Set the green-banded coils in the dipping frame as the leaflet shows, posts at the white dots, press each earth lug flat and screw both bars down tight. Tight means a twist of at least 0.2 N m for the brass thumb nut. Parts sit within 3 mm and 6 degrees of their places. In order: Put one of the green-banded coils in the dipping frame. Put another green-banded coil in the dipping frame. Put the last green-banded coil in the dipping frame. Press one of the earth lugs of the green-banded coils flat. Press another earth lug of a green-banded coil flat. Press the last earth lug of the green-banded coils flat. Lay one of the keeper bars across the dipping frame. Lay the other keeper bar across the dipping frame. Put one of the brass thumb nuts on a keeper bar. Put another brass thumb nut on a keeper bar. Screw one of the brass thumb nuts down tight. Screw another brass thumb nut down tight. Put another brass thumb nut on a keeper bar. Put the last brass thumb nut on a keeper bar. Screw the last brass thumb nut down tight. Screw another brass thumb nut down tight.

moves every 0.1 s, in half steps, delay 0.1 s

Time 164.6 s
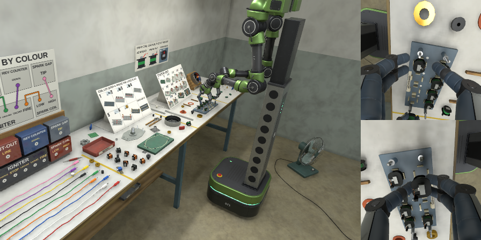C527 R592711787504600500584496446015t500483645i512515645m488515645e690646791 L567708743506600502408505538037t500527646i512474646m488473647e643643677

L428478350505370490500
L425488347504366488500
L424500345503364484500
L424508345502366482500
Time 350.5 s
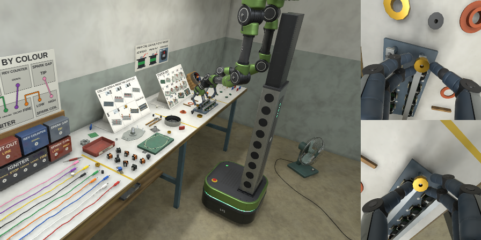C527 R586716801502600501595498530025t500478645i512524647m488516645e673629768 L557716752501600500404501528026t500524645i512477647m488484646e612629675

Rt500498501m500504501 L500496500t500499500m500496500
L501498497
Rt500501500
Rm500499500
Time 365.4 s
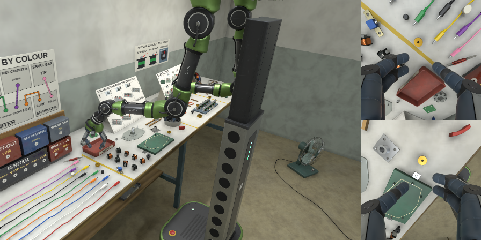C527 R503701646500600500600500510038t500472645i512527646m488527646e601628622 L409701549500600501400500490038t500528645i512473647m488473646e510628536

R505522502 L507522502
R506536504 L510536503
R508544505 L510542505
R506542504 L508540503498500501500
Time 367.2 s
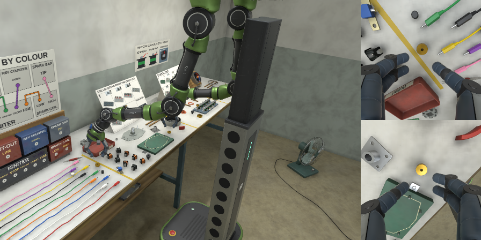C527 R503716649500600500600500510038t500472645i512527646m488527646e596628622 L411715548501600501411501454038t500528645i512473647m488473646e504627538

R501552515 L501546485498418501500
R501548508 L502546489498440501500
R503540503 L502544495498464501500
R503530501500500500500 L503540497500482500500
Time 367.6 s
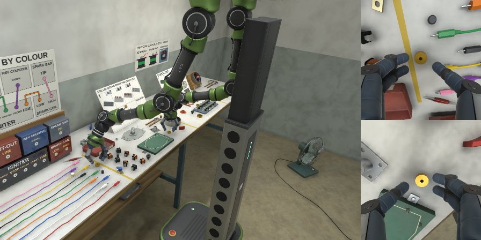C527 R503723651500600500600500510038t500472645i512527646m488527646e593629623 L411722546500600500433500426038t500528645i512473647m488473646e497625541

R504522499 L504530499
R502514499 L504522499
hold
hold
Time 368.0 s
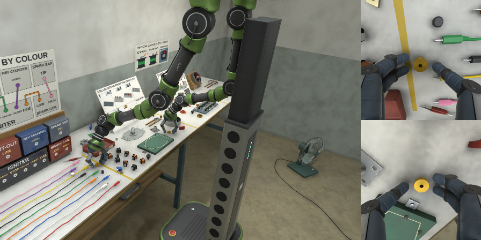C527 R503727651500600500600500510038t500472645i512527646m488527646e591629624 L411727546501600500437501422038t500528645i512473647m488473646e492623542

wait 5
R503500501
hold
hold
hold
Rt500504500i500497500m500496500 Lt500496500i500505500m500504500
Rt500511500i500489500m500489500 L502498499500502500500t500490500i500511500m500511500
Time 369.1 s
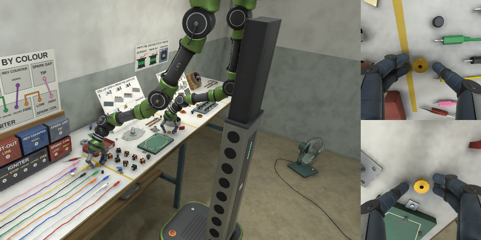C527 R503727651500600500600500510038t500472645i512527646m488527646e591629624 L411727546501600500437501423038t500528645i512473647m488473646e491622542

Rt500503499i500498500m500498500 Lt500497499i500503499m500503499
Rt500502500i500499500m500498500 Lt500498500i500503500m500502500
Rt500504500i500496500m500496500 Lt500499500i500502500m500501500
Rt500504500i500496500m500495500 Lt500494499i500506499m500505499
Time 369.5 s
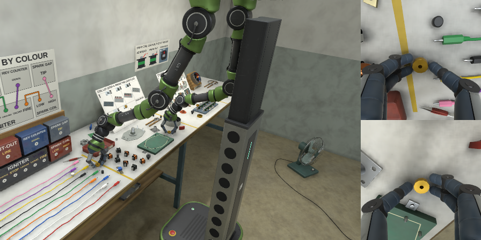C527 R503727651500600500600500510028t500477645i512523646m488522646e591629624 L411727546501600500436501423026t500522645i512479646m488479646e491622542

Rt500504500i500496500 Lt500498500i500503500m500502500
R502498499t500501500i500499500m500499500 Lt500499500i500502500
R502492499t500505498i500497499m500496498 L503492501t500495498i500505498m500503499
R502484499 L501484502t500492498i500506498m500506499
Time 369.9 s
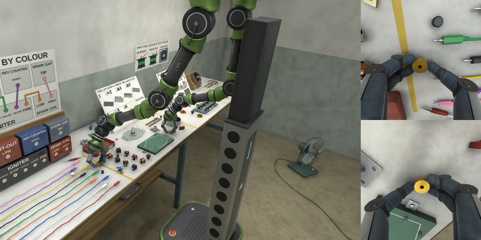C527 R503727651500600500600500510020t500481645i512518646m488518647e591629624 L411727546501600500436501423021t500519645i512482647m488481646e491622542

R503468501t500505498i500497499m500495498 L501464502t500497499i500503499m500503499
R503450501t500506499i500496499m500494499 L500444500501498502500t500496499i500504499m500503499
R504434500t500507498i500495498m500493498 L502426499t500495498i500505498
R504424499 L504420499t500494498i500506498m500504499
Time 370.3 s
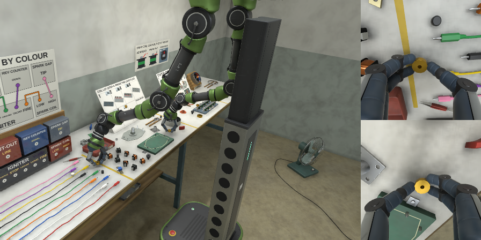C527 R503723652500600500600500510018t500483645i512518646m488518646e592629624 L411723546500600500436500423018t500518644i512483646m488483646e494624541

R502432499t500507498i500494499m500492498 L504430499t500493498i500507498m500505499
R502446499i500495499 L502450499t500492498m500506498
R500466500m500493498 L502472499499500498500i500507498
Li500508498m500507498
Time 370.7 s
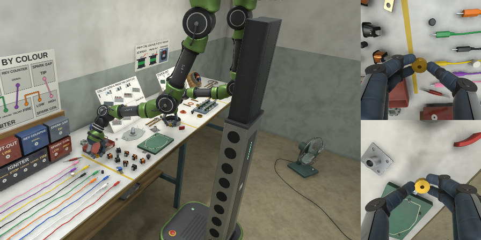C527 R504713651500600500600500510017t500483645i512517646m488517646e596628622 L411712546500600501437500423017t500517644i512483646m488483646e501626540

Lt500494498i500507498m500506499
hold
Rt500506498i500496499m500494498
hold
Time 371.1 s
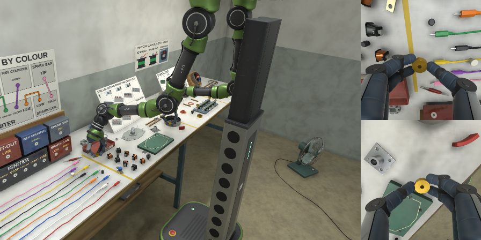C527 R503711652500600500600500510017t500483645i512517646m488517647e597628622 L411711546501600500437501423017t500517645i512483646m488483646e501626540

R504498499500498500500 L504498500500498500500
R500498500500488500500 L507496506500488500500m500505498
R498496501500474500500 L511494513500474500500i500506498
R494492502500450500500 L518488525500450500500
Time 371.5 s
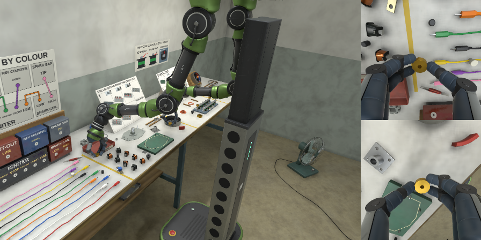C527 R503711651500600500599500511017t500483645i512517646m488517647e597628622 L411711546501600500438501422017t500517645i512483646m488483646e501626540

R493490503500424500500 L529484536500424500500
R490488502500400500500 L536482548498400501500
R488488502498382501500 L543480556498382501500t500492497i500508497m500507497
R484488504498372501500 L545480560497372499500t500491496i500509497m500508497
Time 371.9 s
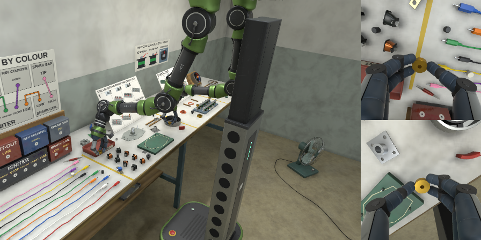C527 R502710652501600501590499543017t500483645i512517646m488517647e592629623 L415709551500600501467501405017t500517645i512483646m488483646e498625542

R484488504498368501500t500508497i500495498m500493497 L549480560499368498500t500489496
R484488502498368501500t500509497i500494498m500492497 L545480562502366499500i500509497m500508497
R485486501498368501500 L542480565505366502500
R485486501497366499500t500510496i500493498m500491497 L531482569513366510500
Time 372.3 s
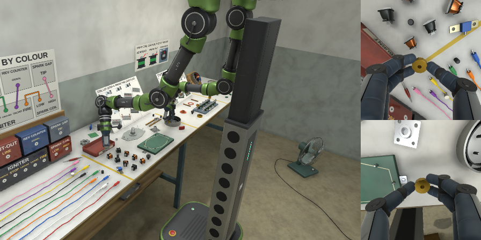C527 R500708652500600501542499591017t500483645i512517646m488517646e581629629 L421706561499600501535501406016t500517644i512484646m488483646e492622547

R485486501499366498500 L522484573517366515500
R478488504503368501500 L525486570518364512500
R471488507507372508500m500490497 L538486565514364503500
R459488510514372514500 L560486556508364488500
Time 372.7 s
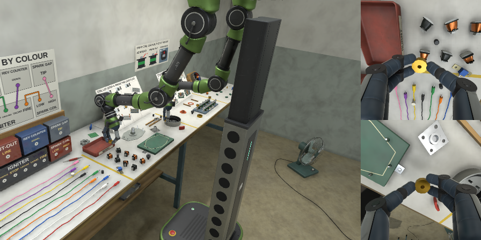C527 R497707653499600501472499596016t500484644i512517646m488517646e569628634 L425704572489599503587511453016t500517644i512484646m488483646e492622547

R453488512518370519500i500492497 L575488550503368475500
R456488508519368516500t500508498i500493498m500491497 L578488551503368475500
R465488505517364511500t500509497m500490497 L570490554504368481500
R483490500512364498500 L562490560505366490500
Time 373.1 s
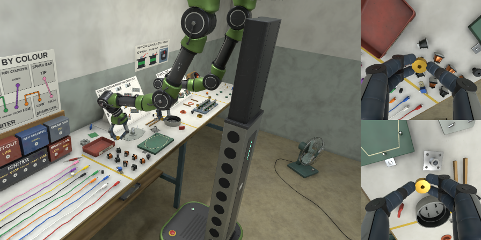C527 R489705655486599505413486548016t500483645i512517646m488517646e561626634 L435702581496600499595504530016t500517644i512484646m488483646e500625544

R499490496510364487500 L556492562505364496500
R514490492506368476500 L555492565504364499500
R524490491504370471500t500508497i500494498m500492497 L552494563504364500500
R519492493505372474500 L552494563504364500500
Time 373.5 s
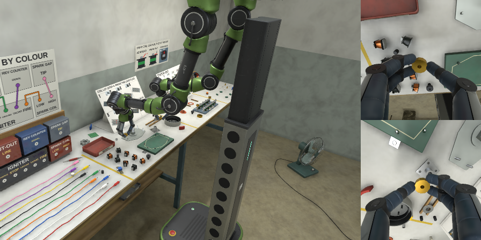C527 R488704655488599501402488486016t500483645i512517646m488517647e559626633 L442702589499600498560502580016t500517644i512484646m488483646e509628541

R507494497504372483500t500507497 L550496564505364502500
R496494501503370492500i500495498m500493497 L547496561505372502500
R492494501503368497500 L541494557506384504500
R490494502502366499500t500509497i500494498m500492497 L533494547506408504500
